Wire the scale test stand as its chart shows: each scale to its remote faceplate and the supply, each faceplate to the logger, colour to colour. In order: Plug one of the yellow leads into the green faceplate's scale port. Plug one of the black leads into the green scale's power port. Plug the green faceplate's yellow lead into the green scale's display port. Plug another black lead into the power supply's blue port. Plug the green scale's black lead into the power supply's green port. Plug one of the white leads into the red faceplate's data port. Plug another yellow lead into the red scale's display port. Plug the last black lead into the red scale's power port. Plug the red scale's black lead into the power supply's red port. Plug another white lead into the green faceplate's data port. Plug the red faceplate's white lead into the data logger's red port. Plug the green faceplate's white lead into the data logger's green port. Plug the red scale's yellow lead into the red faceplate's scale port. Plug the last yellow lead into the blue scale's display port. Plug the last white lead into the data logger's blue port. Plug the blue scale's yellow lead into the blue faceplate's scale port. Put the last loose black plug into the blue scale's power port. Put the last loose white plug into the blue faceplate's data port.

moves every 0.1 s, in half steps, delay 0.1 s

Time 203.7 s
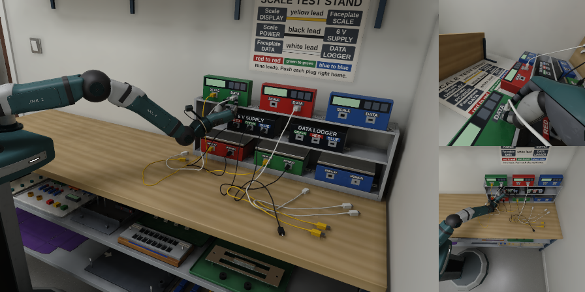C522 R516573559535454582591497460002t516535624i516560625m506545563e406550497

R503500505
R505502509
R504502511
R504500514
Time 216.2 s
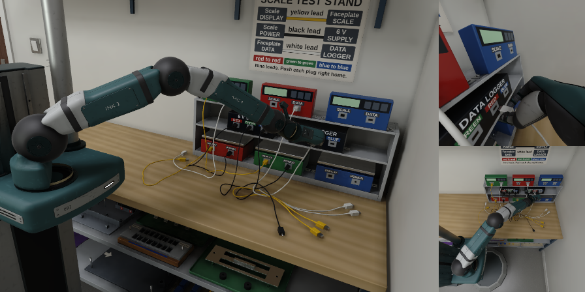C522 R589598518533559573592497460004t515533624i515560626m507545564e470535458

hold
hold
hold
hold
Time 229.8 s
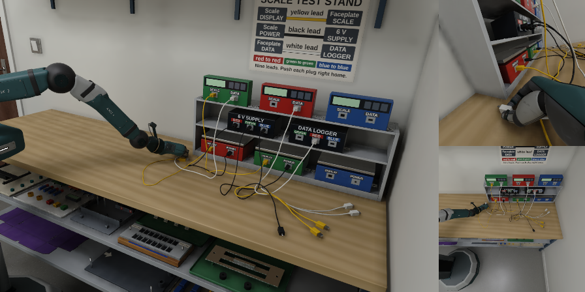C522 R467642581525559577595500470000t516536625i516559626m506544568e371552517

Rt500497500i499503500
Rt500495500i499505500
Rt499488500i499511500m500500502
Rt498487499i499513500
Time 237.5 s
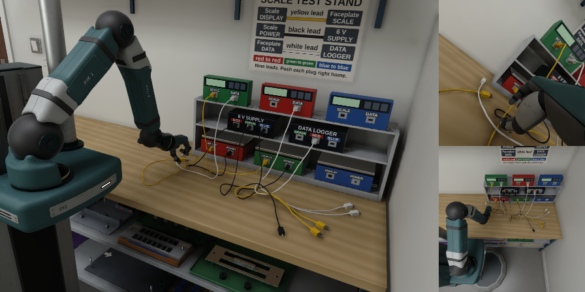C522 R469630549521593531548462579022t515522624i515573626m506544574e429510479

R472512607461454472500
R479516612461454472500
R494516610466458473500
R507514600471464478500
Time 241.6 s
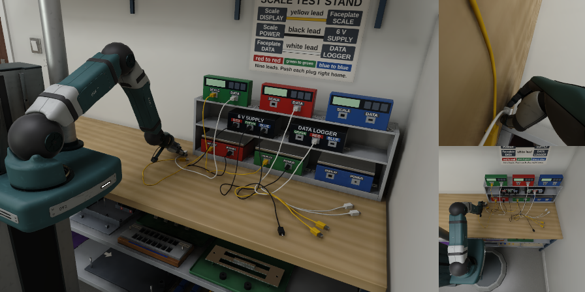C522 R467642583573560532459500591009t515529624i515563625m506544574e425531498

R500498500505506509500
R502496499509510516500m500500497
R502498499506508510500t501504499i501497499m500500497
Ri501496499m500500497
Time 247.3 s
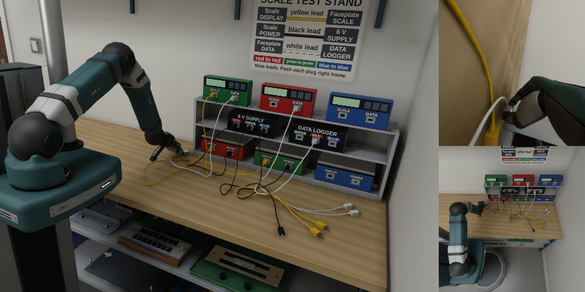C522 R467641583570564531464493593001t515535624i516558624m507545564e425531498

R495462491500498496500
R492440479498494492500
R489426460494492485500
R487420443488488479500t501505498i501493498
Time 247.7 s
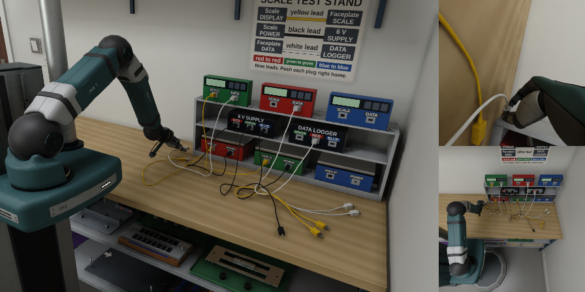C522 R466632580572562532461496592002t516535624i516558625m507545564e423520492

R494420430483484471500t501507498i501492497
R505424421480482461500t501509497i501490497m500500499
R517432414477480456500t500510497i501489496
R526438409473480453500t501512496i502488496
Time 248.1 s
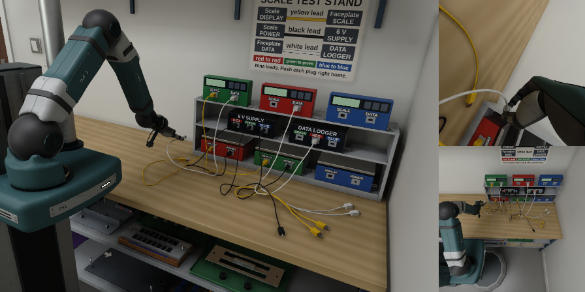C522 R465614564581547535452519586002t516534624i516558625m507545564e418504478

R531440406470480453500t500513496i502487495
R536442407470480453500t501513496
R550448411468482454500
R564456419467486455500
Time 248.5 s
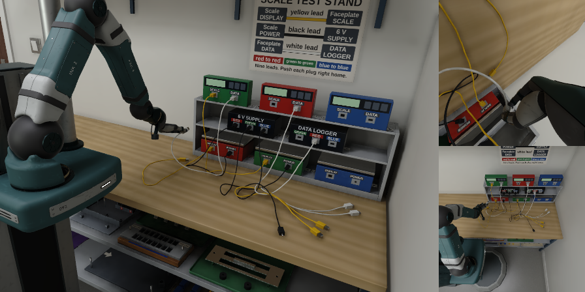C522 R471601545588525541452553570002t516535624i516557625m507545563e415494462

R581464428468488456500
R594470431467490459500
R603474434464492461500
R605474434465492463500
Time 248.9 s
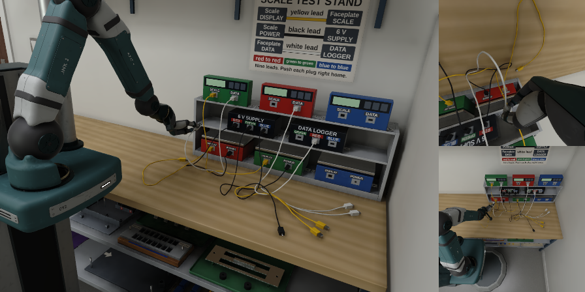C522 R487593531589508545468581549002t516535624i516557625m507545563e417491454

R607478441465494467500
R610486450468496472500
R614496462475500480500
R618504473480504486500
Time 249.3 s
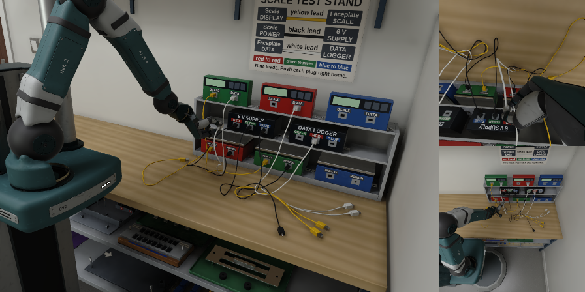C522 R509588520587500549486595526002t516535624i516557625m507545563e425493453

R619510482484504488500
R619514486488504491500
R618516496489504493500
R614520505493504495500
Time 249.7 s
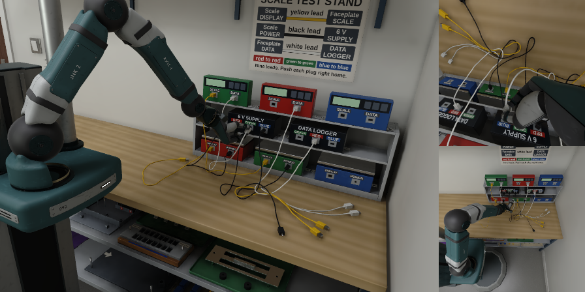C522 R534591518588498547494599515002t516535624i516557625m507545563e438501457

R609526516496504498500
R603530526499504498500
R589532527500504500500t500512496
R574532520
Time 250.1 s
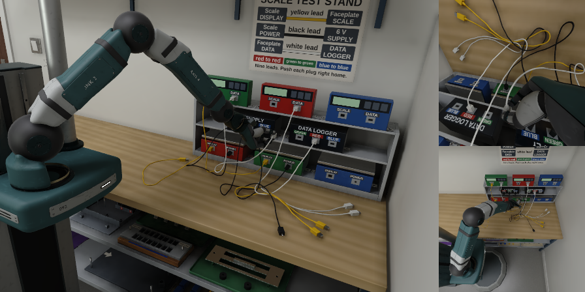C522 R557596522590498544496599513002t516535624i516557625m507545563e452515462

R556530514500502500500
R547532510500502500500
R540532509
R536528507502502499500
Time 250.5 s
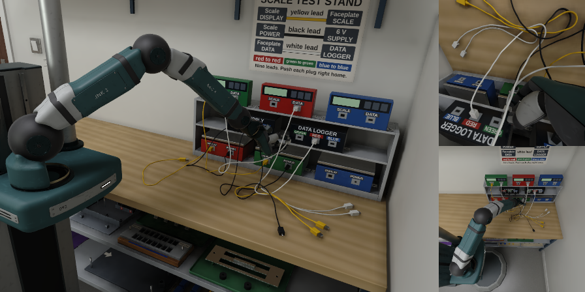C522 R569603525590499543496599512002t516535624i516557625m507545563e459526465

R526522506
R516514504t501511497i502490497
R508506502t500506498i501494498
R504502500500500500500t500505499i501495499
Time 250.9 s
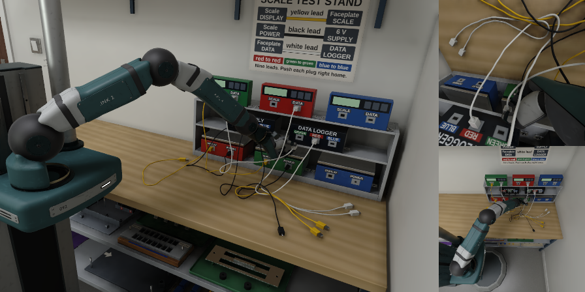C522 R574607526591498542496599513002t516535624i516558625m507545563e462532466

R502500499
Rm500500501
Rt500506499i501493498
hold
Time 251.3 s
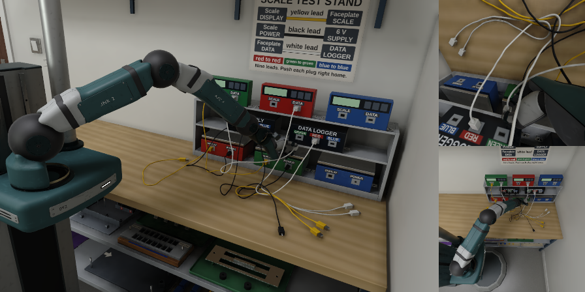C522 R574608526591498542496599513002t516534624i516558626m507545563e462532466

hold
hold
hold
hold
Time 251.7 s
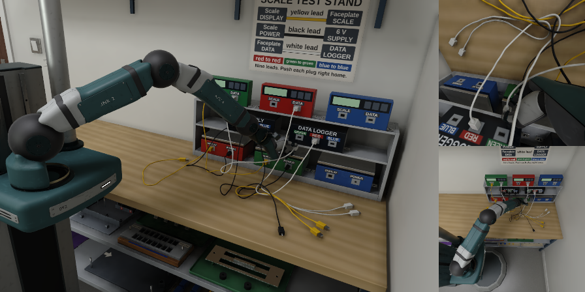C522 R574608526591498542496599513002t516534625i516558626m507545564e462532466

R502482499497500502500
R503466501496500505500
R503458501495500507500
R504462502495500507500
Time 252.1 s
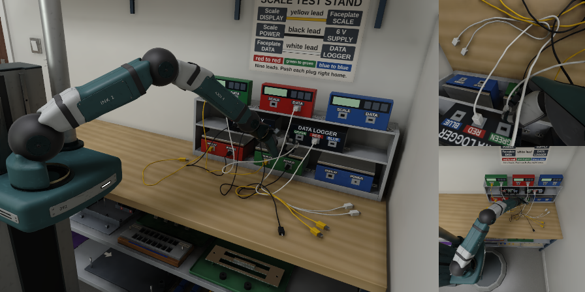C522 R575603526591501542494599511002t516534625i516558626m507545564e461529466

R505474501
R503492501
R502500503
R503500505
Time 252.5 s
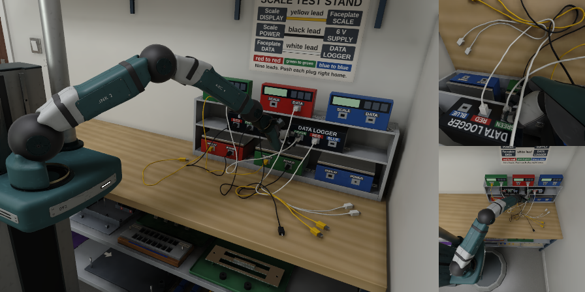C522 R575599527591504542491599509002t516534625i516558626m507545564e460529466

R503500505
R503500505
R503498505500498500500
R501498506
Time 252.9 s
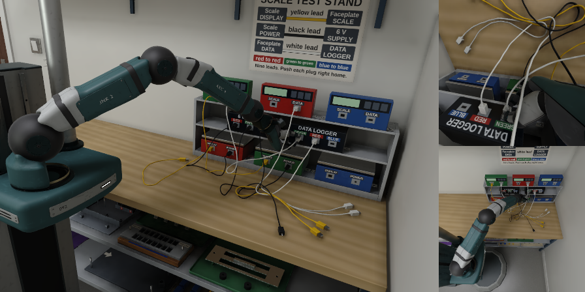C522 R576599528591504542491599509002t516534625i516558626m507545564e461530466

R501500506
Rt500508497i501491497
R502500503t500510497i501490497m500500499
Rt500511496i501489496
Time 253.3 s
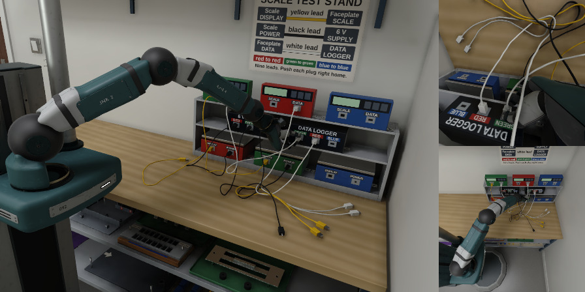C522 R576599528590504542491599509002t516535624i516558625m507545564e461530466

Rt500512496i502487496
Rt501514496i503486495
R502500503500500500500t501517494i503482493
R503498505496500505500t502526489i505474488
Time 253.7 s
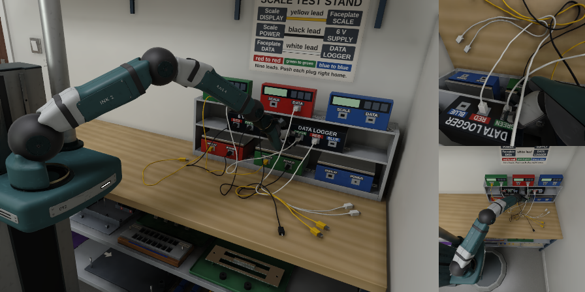C522 R576599529590505542491599509001t516535624i517558626m507545563e461531466

R506498506493500508500t503527488i505473487
R504500507
R504500507499500503500
R505500509
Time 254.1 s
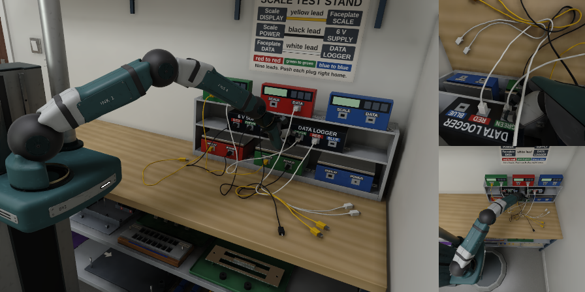C522 R577599529590509542487599506000t516536624i516558625m507545563e462532467

R507500512500498500500
R506500515
R507500517
R510500517
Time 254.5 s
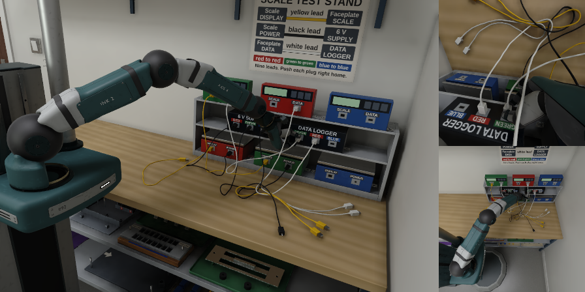C522 R577599529590510543486599506000t517537624i516558625m507545563e462532467

R511500519
R509500520
hold
R511500519
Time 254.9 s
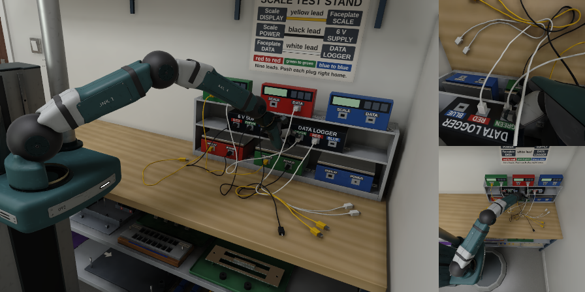C522 R577599529590510543486599506000t517537623i516558625m507545563e462533467

hold
Rt501524490i505474488
R510500517t500521492i504477490
R509500516t500519493i504479491
R506500510t500517494i503480492
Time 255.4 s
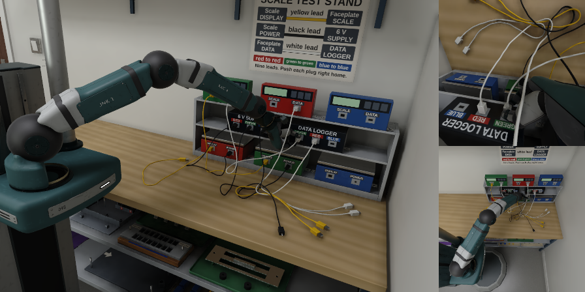C522 R577599530590510543486599506000t517536624i518558626m507545563e462533467

R501500502500500500500t500516495i501482493
R498500492t500516495
R496502486500502500500t500515495i501483493
R493500483t501511497i502488496
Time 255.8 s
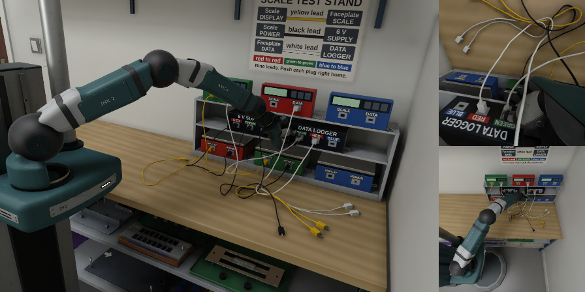C522 R577599529590509543487599506001t515536624i516558626m507545563e461532467

R491500480t501512496i502486495
R492498482t502514496i501485495
R496500489t503515495i503484494
Ri503484494
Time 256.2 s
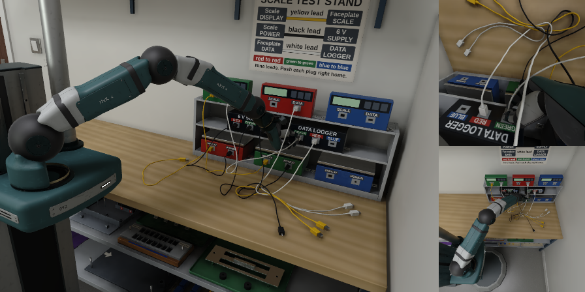C522 R576599527590509542487599506001t513535624i516558626m507545563e461529466

Rt504516495i503484494
R497498495
hold
hold
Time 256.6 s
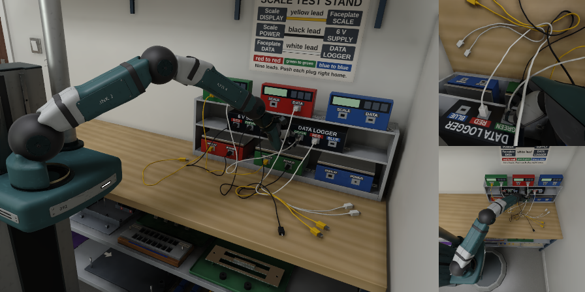C522 R576599527590510542487599506000t513536624i517557626m507545563e461529466

R497498499
R498498501
R499498503
R502498503t503514496i501485495
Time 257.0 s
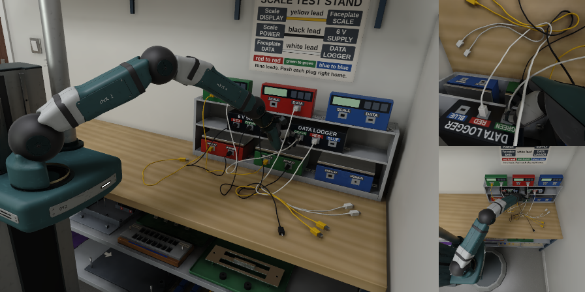C522 R576599527590510542486599506000t513536624i517557626m507545563e461530466

R503498505t503510497i501490497
R501500506t503511497i501488496
R502500508t503513496i502486495
R503500510t502515495i502485494
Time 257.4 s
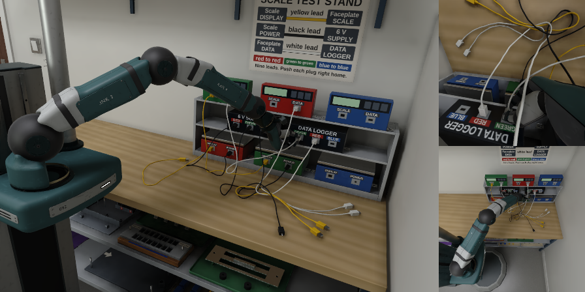C522 R576599527590510542486599506001t514535625i516557626m507545563e461530466

Rt503516495i503484494
Ri503484494
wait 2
R503498510t502519493i502481493
R504498511t503528488i504473487
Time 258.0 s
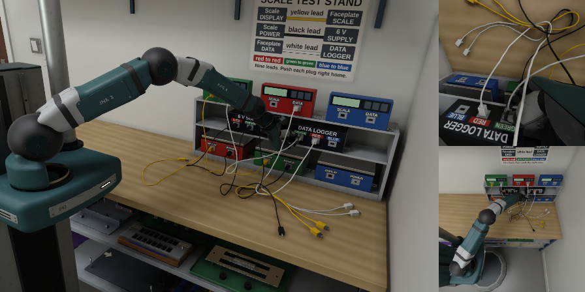C522 R576599528590510542486599506001t515535625i517557626m507545563e461530466

R505498513t504530487i506471486
Ri506471486
R504500511
hold
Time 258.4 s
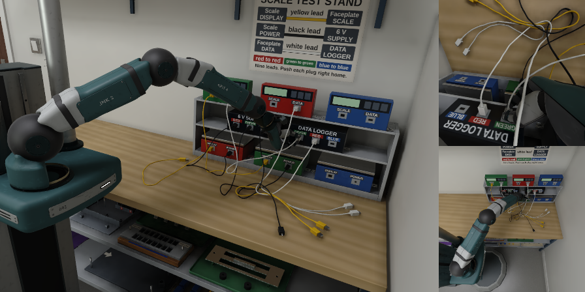C522 R576599528590510542486599506000t514536624i516557626m507545563e461531466

hold
R502498508t504529487
R500498504t503520492i504480491m500500502
Rt502503498i501498498m500500504
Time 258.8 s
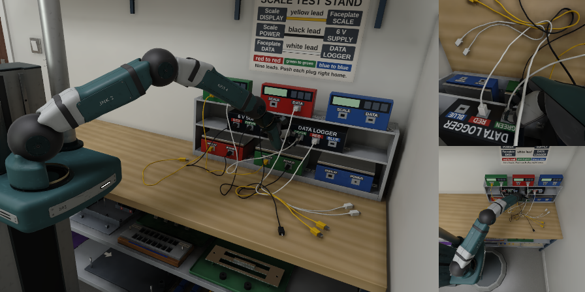C522 R576599528590510542486599506000t514536624i516557626m507545563e461531466

Rt501491500i500510500m499499510
Rt501490500i499512500
R498500501t500493500i499508500
R493500495t500494500i499507500m500500502
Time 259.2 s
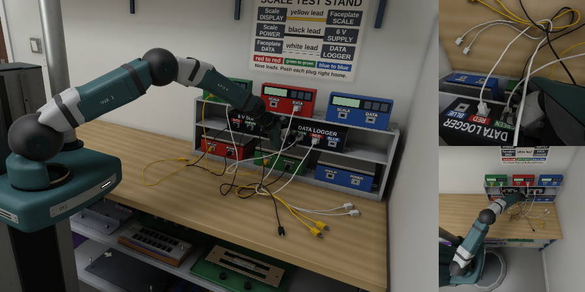C522 R576599529590510542486599506012t515528624i516566625m506544572e461531466

R486496492500500500500i500503500m500500502
R472492491i500502500m500500501
R457486490500498500500
R439478487
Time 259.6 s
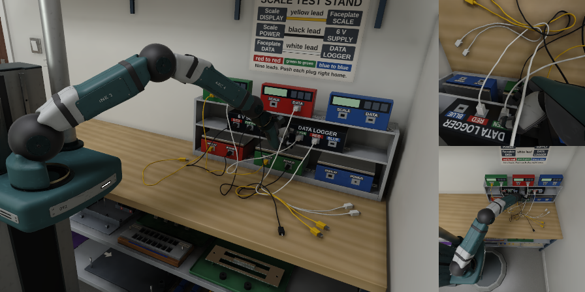C522 R572598527590510543486599506017t515524624i516570625m506544574e458524465

R426470485500496500500
R417466481500496500500
R408466477500496500500
R402468474500494500500
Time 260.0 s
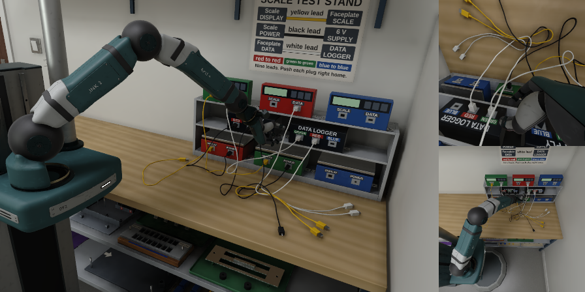C522 R555592523589509545487599506018t515524624i516570625m506544574e446509460

R401474472501496502500
R401484477506500503500
R399496485515504505500
R396506496523508508500
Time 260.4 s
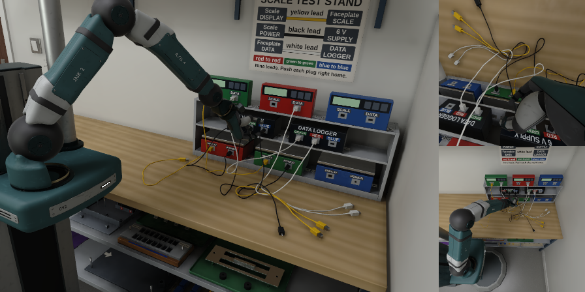C522 R533587518588508547486598510018t515524624i516570625m506544574e432497454

R395512503529510511500
R397516506532512511500
R405516507531510514500
R425520506531514517500
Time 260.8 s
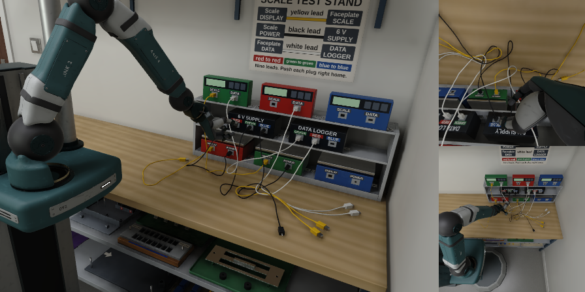C522 R511590518591505541480592532018t515524624i516570625m506544574e423492451

R445528504534518522500
R463540503540528532500
R471550503546538543500
R475554501549542545500
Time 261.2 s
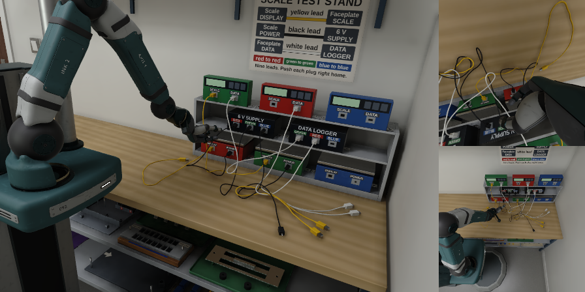C522 R501597518595515526472574561018t515524624i516570625m506544574e423493454

R477552500548542544500
R483538498537532536500
R488524500525522523500
R494512501511510512500
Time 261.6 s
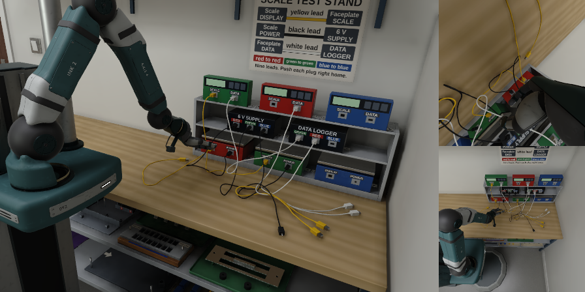C522 R497607516593537508475543587018t515524624i516570625m506544574e426496458

hold
R498500501500500500500
hold
hold
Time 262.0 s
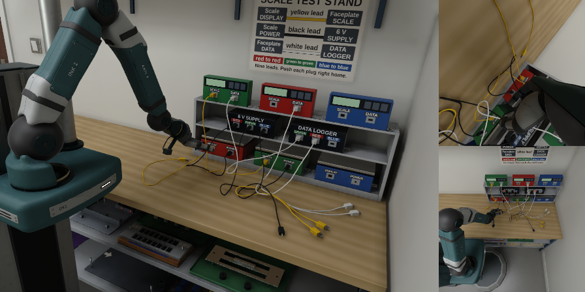C522 R496609517592540507476539589018t515524624i516570625m506544574e426496458

B500500499
B491500495
B476500489
B464500485
B462501485
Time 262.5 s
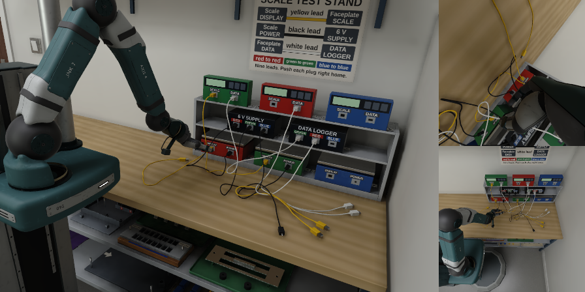C522 R492609517592540505478539589018t515524624i516570625m506544574e419496461

B471500487
B486500496
B488500505
B476500512
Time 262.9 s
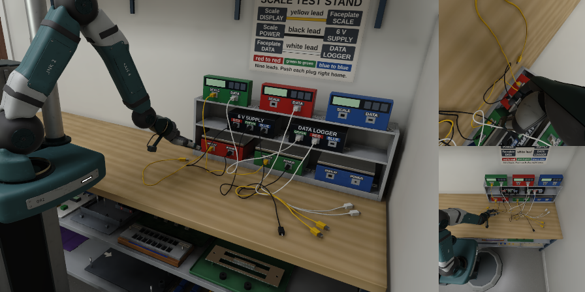C522 R485608519592539503480539590018t515524624i516570625m506544574e411496465

B464500517
B463499518
B473500514
B488500505
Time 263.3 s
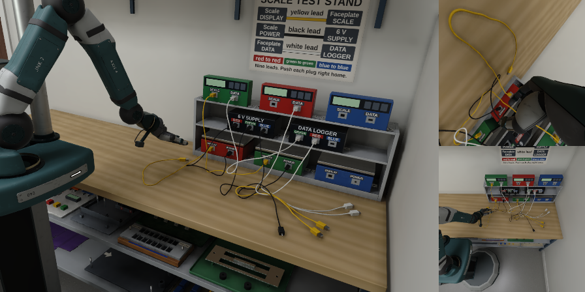C522 R468608532592539508476539589018t515524624i516570625m506544574e397496474

hold
hold
hold
hold
